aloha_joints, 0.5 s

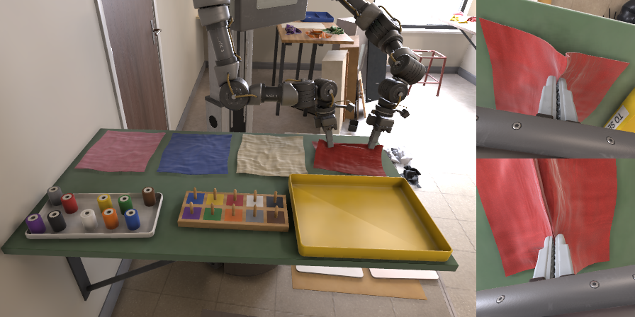R joints 13 1 -46 90 -21 -83 23, 426 15 55, 27 9 -96, 68 -72 12, 2. L joints 56 15 -79 59 -67 -19 -13, 536 120 56, -2 -18 -98, 68 -72 12, 2. Torso joints 945. Base. Camera 933 -938 664, -60 57 -55, 68 73 1
[0.977, 0.261, -1.386, 1.036, -1.168, -0.331, -0.219, 0.02, 0.228, 0.011, -0.803, 1.565, -0.361, -1.454, 0.401, 0.02, 0.945, 0.000, 0.000, 0.000]

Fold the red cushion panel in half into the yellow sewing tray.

[0.973, 0.417, -1.294, 1.376, -1.152, -0.377, -0.115, 0.00, 0.328, 0.042, -0.975, 1.718, -0.316, -1.680, 0.490, 0.00, 0.945, 0.000, 0.000, 0.001]
